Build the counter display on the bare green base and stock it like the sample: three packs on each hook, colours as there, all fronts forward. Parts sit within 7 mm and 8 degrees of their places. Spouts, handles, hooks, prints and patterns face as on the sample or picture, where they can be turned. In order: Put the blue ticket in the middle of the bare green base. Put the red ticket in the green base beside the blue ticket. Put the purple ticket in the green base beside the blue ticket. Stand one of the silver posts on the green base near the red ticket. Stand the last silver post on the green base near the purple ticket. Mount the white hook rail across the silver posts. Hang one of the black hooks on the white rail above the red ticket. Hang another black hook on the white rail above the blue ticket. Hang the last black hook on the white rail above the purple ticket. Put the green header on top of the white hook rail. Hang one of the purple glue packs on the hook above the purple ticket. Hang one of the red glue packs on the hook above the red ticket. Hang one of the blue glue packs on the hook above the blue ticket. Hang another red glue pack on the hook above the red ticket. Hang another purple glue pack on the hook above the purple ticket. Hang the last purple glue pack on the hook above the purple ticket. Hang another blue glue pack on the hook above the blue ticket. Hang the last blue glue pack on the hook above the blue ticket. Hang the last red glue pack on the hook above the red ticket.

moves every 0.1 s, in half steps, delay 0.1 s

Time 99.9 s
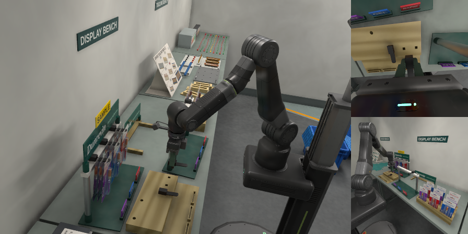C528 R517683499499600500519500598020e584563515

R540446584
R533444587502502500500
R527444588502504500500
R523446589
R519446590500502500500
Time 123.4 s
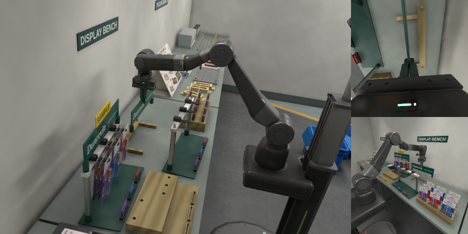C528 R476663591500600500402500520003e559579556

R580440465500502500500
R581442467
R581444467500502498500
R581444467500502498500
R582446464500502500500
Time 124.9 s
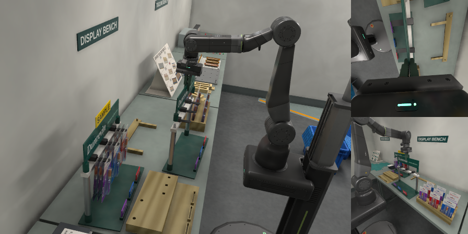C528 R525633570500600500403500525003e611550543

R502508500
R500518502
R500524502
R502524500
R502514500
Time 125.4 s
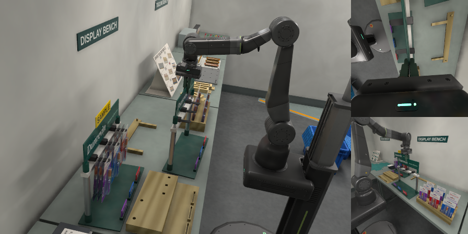C528 R525637570500600500403500525003e609551543

R502504500500500502500
hold
hold
R502506500
R502516500
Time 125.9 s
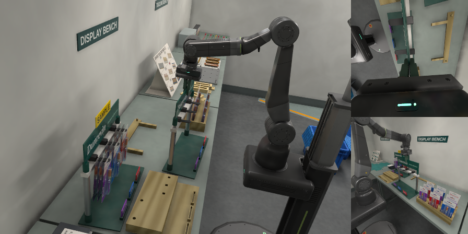C528 R525638570500600501403499525003e609551543

R502518500
R502512500
R502506500
hold
hold
R502504500500500500527
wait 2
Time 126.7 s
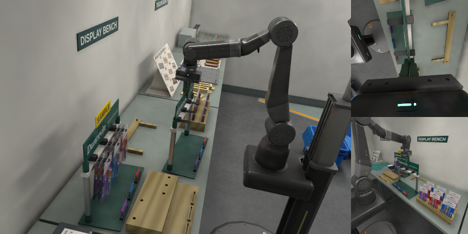C528 R525641570499600501403499525003e608551543

hold
hold
hold
hold
hold
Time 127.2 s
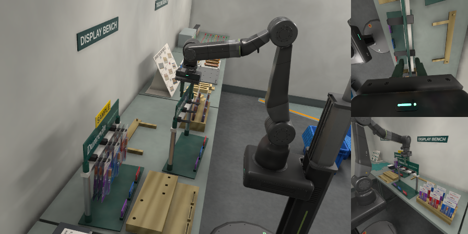C528 R525642570500600501403500525030e608551543

hold
R502478500
R502458500
R502442500500502500500
R502436502498506500540
R511436506497514505540
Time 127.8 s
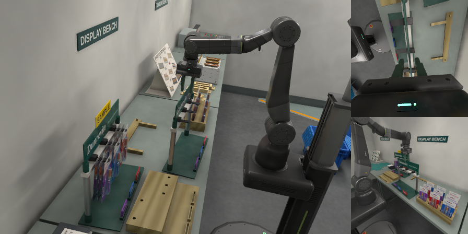C528 R525633570500600500404499527030e610550543

R525444513494522509540
R546468525492528512540
R563496536492530512528
R568516543493532514500
R565528546493534514500
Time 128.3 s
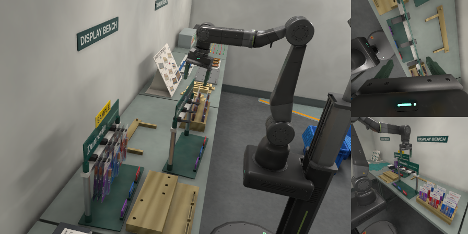C528 R536624576490599495413493548091e623548543

R562534550492534512500
R556536554490532512500
R553536556492532512500
R549536559492534512500
R548536562493534514500
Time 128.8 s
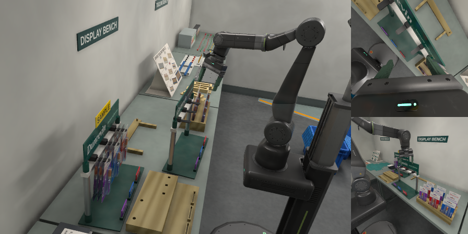C528 R551634591476597493433489574091e634548540

R546536562493534514500
R544538562492534512500
R542540565492532512500
R541540567492532512500
R539538567492534512500
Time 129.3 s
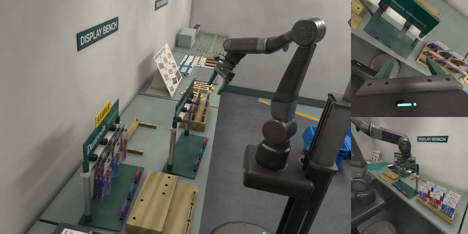C528 R563644608461592495461489591091e632548541

R535538568492534512500
R529540572492534512500
R518542574492532512500
R505544574494532511500
R489552566494534511500
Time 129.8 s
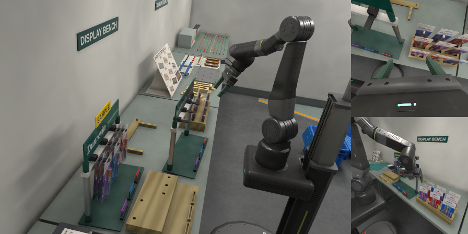C528 R571655628450587501492494599091e625549554

R476558550492532512500
R470552533494526511500
R473538516496520509500
R484520503499512504500
R493508497
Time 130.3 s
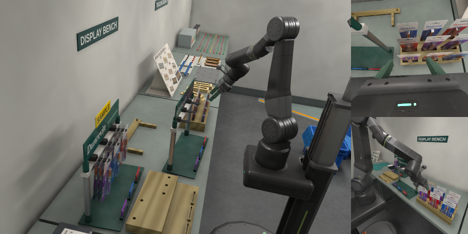C528 R565668638444582510517500599091e618553569

hold
R500500498500500500500
R502498498
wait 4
R498500498
hold
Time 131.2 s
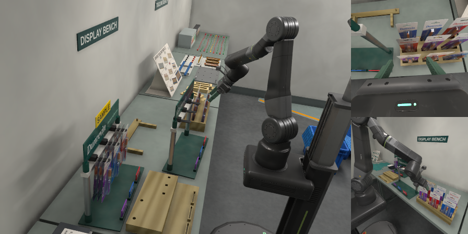C528 R564669638444582510518500598091e617553570

hold
hold
R491514498
R479530498
R471540500
R472540502
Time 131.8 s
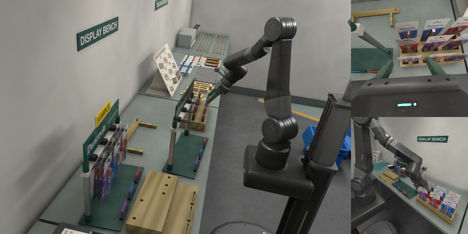C528 R562672638444582510518500598091e615554573

R482526500
R492508500
hold
hold
R502500498500500500483
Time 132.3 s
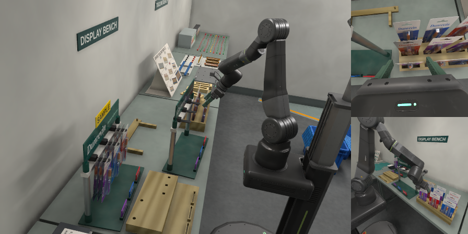C528 R558678639444582510518500598091e611557577

hold
hold
hold
hold
hold
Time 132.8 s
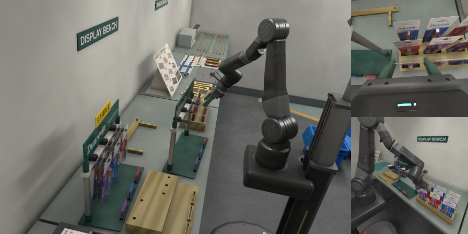C528 R558678639444582510518500598076e611557577

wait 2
R500480498
R500458498
R501440496
R501430496
R501428496
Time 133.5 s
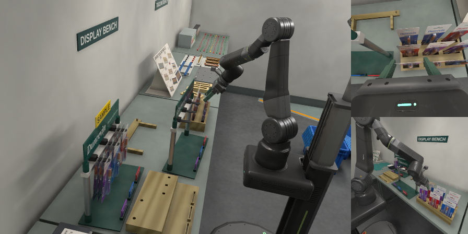C528 R558669639444582510518500598075e614554572

R500432490
R497442464500502500500
R494454434
R491468410500502500500
R489482400
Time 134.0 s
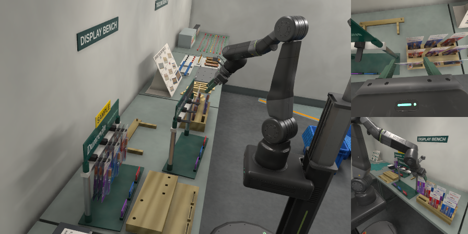C528 R557653629444582511519500598075e621550557

R488494396500502500500
R490498394
R490502394500502498500
R490504396
R488506396498502500500
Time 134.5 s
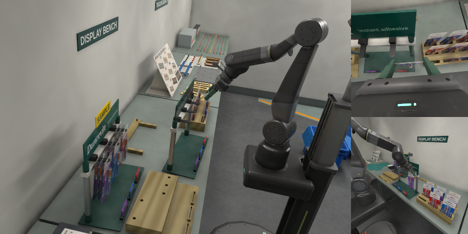C528 R554652601445583512521499598075e634548539

R488508396498502500500
R488510396
R486510397498502498500
R484508395
R482510395500502500500
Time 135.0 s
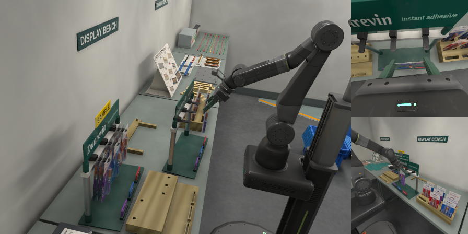C528 R551655573446583513523500597075e648549537

R481512398500502500500
R475512399498502500500
R465512403498502498500
R459512411498502498500
R454512438
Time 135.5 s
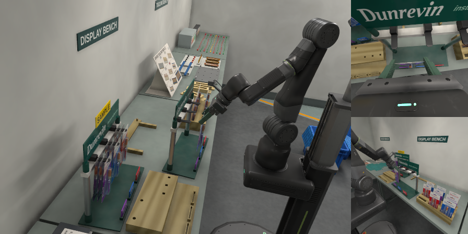C528 R544657546447583514524499597075e645549543

R456508466498502500500
R471504488
R487500499
hold
hold
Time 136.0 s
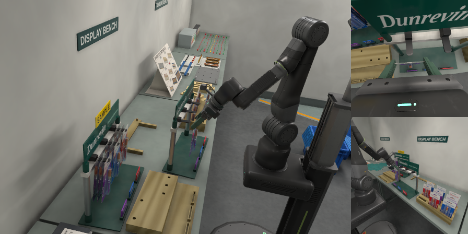C528 R536659539447583514525500597075e634548541

hold
hold
hold
R500502502
R499502504
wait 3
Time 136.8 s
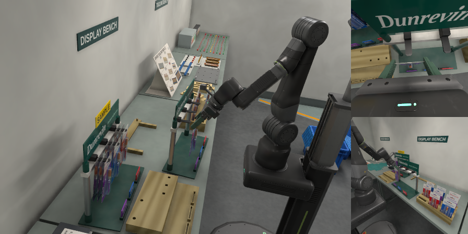C528 R536659540447583514525500597075e633548540

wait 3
R494500501
R486500503
R473502508
R463502510
R473502508502500500500
hold
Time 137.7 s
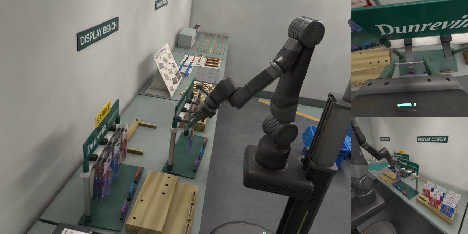C528 R531659541447584514525500597075e628548539

hold
hold
hold
hold
R486502503
R471504508
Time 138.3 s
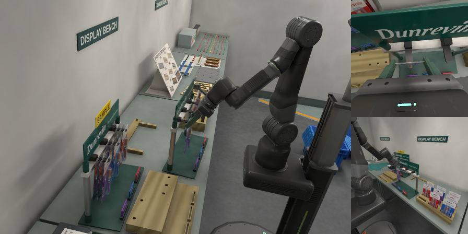C528 R530660541447583514525499597075e627548539

R463504510
R465504509500500500516
R479502506
hold
hold
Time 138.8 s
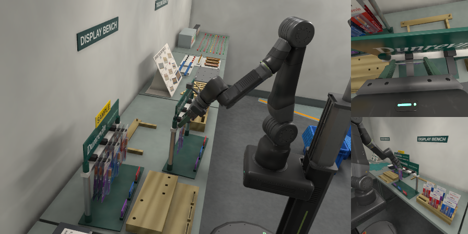C528 R522661543447584514525499597075e619549537

hold
hold
hold
hold
hold
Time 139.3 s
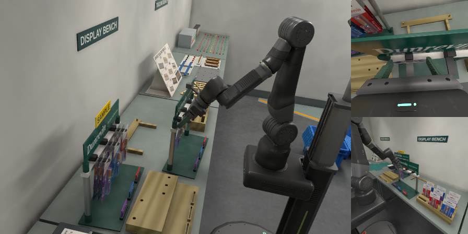C528 R522661543447584514525499597091e619549537

hold
R512482498
R523466495
R535454499
R539454510
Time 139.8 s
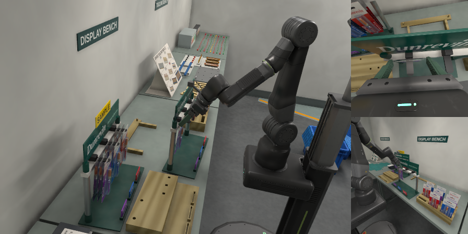C528 R524657543447583514525499597091e624548538

R544462542
R548476572500498500500
R547488588
R546494594500498502500
R543500597
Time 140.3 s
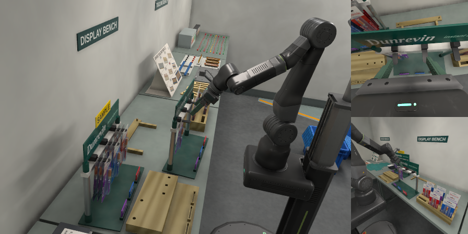C528 R536649556446583513524500597091e643548542

R539504600
R538506602502500500500
R538508602
R536510603502498500500
R536512603
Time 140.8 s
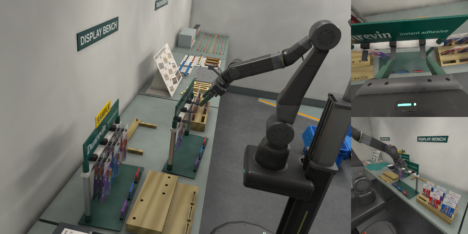C528 R547649582445583513523500597091e645549537

R536514603
R536514603
R536514603500500498500
R536516603500498500500
R534516601
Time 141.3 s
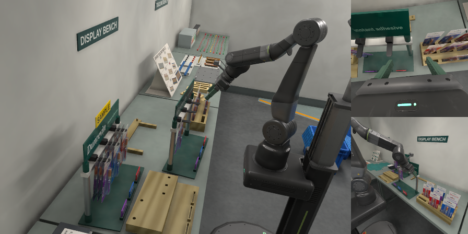C528 R557653609445582512521500598091e632548541

R534516601
R531518600502498500500
R531518598
R529520598
R527524599500500500500
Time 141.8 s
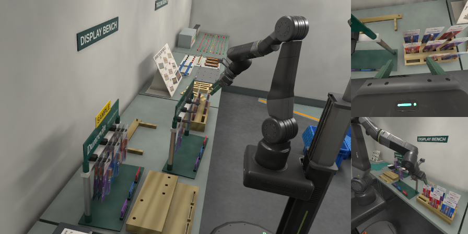C528 R565657637444582511519500598091e622550561

R522530595500498500500
R515534591
R504536569
R495532542502500500500
R494520518
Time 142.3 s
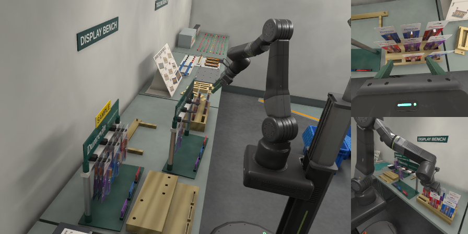C528 R570666662444582510518501598091e617558584

R495508503
hold
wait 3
R502498498
R501496496
hold
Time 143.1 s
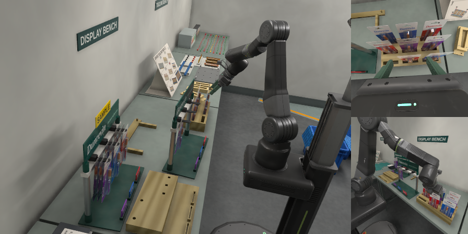C528 R569669664444582510518500598091e615560587

hold
hold
R491514498
R481530498
R473540499
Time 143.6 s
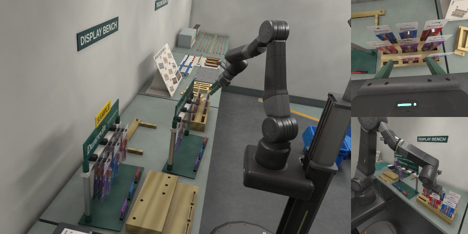C528 R568671664444582510518500598091e615560587

R474540501
R482526500
R492510500
R500500498500500502500
R502498498
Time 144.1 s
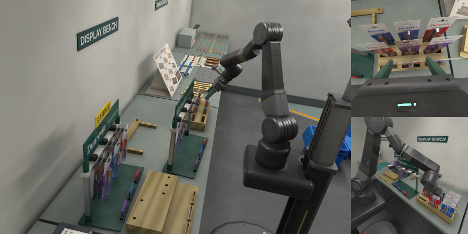C528 R563678664444582510518500598091e611564592

hold
R500498498500500500482
hold
hold
hold
hold
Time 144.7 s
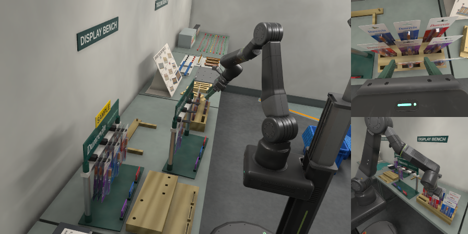C528 R563678664443582510518500598076e611564593

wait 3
R502480498
R502460498
R502442498
R502432498
R499426496
